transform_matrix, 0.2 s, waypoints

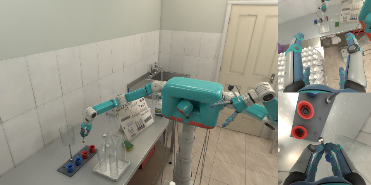R 466 -699 144, 14 -31 -94, -37 -90 24, 4, tips 0 -8 124, 8 0 123, 0 10 124, -10 0 124. L 457 227 577, 7 -74 -67, -86 -39 34, 126, tips 0 73 123, 73 0 123, 0 -73 123, -73 0 123. Base. Camera 1400 248 1041, -82 -42 -39, -46 89 1
right matrix: 0.917 -0.372 0.145 0.466 -0.315 -0.897 -0.310 -0.699 0.245 0.238 -0.940 0.144; gripper: 0.004; thumb: 0.000 -0.008 0.124; index: 0.008 0.000 0.123; middle: 0.000 0.010 0.124; ring: -0.010 0.000 0.124
left matrix: 0.513 -0.855 0.073 0.457 -0.545 -0.390 -0.742 0.227 0.663 0.341 -0.667 0.577; gripper: 0.126; thumb: 0.000 0.073 0.123; index: 0.073 0.000 0.123; middle: 0.000 -0.073 0.123; ring: -0.073 0.000 0.123
base: 0.000 0.000 0.000

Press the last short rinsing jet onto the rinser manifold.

right matrix: 0.916 -0.373 0.145 0.466 -0.317 -0.897 -0.307 -0.699 0.244 0.236 -0.941 0.201; gripper: 0.000; thumb: 0.000 -0.002 0.121; index: 0.002 0.000 0.121; middle: -0.001 0.001 0.119; ring: -0.003 0.000 0.120
left matrix: 0.513 -0.855 0.073 0.457 -0.545 -0.390 -0.742 0.227 0.663 0.341 -0.666 0.577
